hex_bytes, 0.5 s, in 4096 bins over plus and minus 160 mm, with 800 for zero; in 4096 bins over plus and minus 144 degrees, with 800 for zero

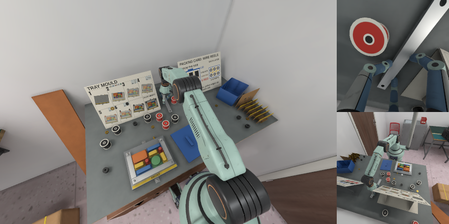R -21 681 675, 1 100 0, -95 1 -31, 53, tips 0 -9 147, 39 26 147, -39 27 146. Base. Head -25 52. Camera 1521, 0 79 62, 100 0 0

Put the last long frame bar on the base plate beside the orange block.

8117F86D4800800800BAA8008117E57FF7F37F380E7E87F3800800800800800
